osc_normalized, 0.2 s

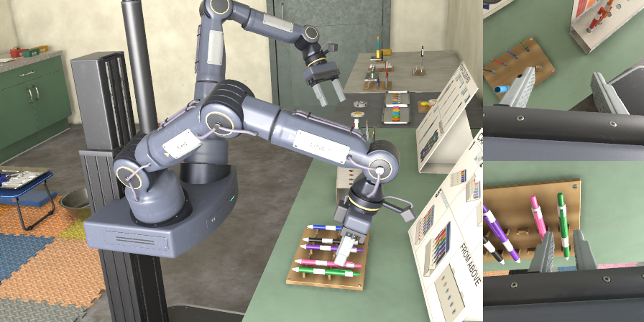R 559 -282 65, -34 -2 -94, 7 -100 -1, 24. L 411 414 215, 43 -31 -85, -57 -82 0, 70. Base. Camera 734 -1239 640, -35 87 -34, 94 34 -8

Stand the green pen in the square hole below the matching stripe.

[-0.004, 0.002, -0.088, 0.000, 0.000, 0.000, 0.57, 0.000, 0.000, 0.000, 0.000, 0.000, 0.000, -0.27, 0.000, 0.000, 0.000]
